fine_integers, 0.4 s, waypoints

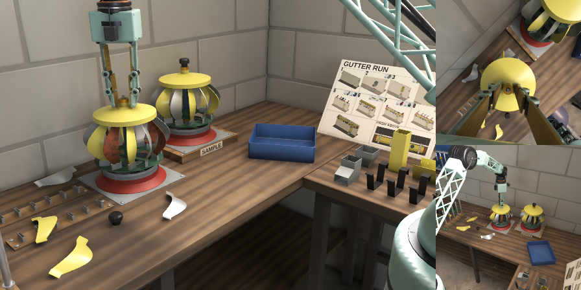R 959 -42 1037, 0 0 -100, -78 -62 0, 42. Base. Camera -42 624 1371, 64 -67 -38, -73 -69 -1
95858,-4222,103685,28277,-13614,-49,4180,0,0,0

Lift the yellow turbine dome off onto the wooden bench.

95887,-4220,103667,28279,-13616,-34,1478,39,0,0
